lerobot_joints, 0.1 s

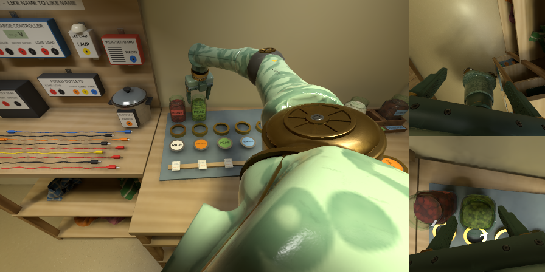R joints 78 70 -84 53 110 -81 44, 471 -663 125, 15 -12 -98, -60 -80 1, 79. L joints 62 -23 21 65 40 -164 66, 570 149 186, -3 0 -100, 0 -100 0, 110. Torso joints 400. Base. Head -59 45. Camera 87 -70 580, 36 -61 -70, -86 -51 0
{"right_j1.pos": 77.5, "right_j2.pos": 69.6, "right_j3.pos": -83.5, "right_j4.pos": 52.5, "right_j5.pos": 110.0, "right_j6.pos": -81.3, "right_j7.pos": 43.8, "right_grip.pos": 71, "left_j1.pos": 62.1, "left_j2.pos": -23.4, "left_j3.pos": 20.6, "left_j4.pos": 65.0, "left_j5.pos": 40.4, "left_j6.pos": -164.2, "left_j7.pos": 66.2, "left_grip.pos": 100, "t1.pos": 399.9, "forward.pos": 0.0, "left.pos": 0.0, "turn_left.pos": 0.0, "pan.pos": -59.3, "tilt.pos": 44.7}

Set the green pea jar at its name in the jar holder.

{"right_j1.pos": 77.5, "right_j2.pos": 70.0, "right_j3.pos": -83.7, "right_j4.pos": 53.4, "right_j5.pos": 109.4, "right_j6.pos": -80.8, "right_j7.pos": 44.3, "right_grip.pos": 49, "left_j1.pos": 62.1, "left_j2.pos": -23.4, "left_j3.pos": 20.6, "left_j4.pos": 65.0, "left_j5.pos": 40.4, "left_j6.pos": -164.2, "left_j7.pos": 66.2, "left_grip.pos": 100, "t1.pos": 399.9, "forward.pos": 0.1, "left.pos": 0.1, "turn_left.pos": 0.0, "pan.pos": -59.3, "tilt.pos": 44.7}
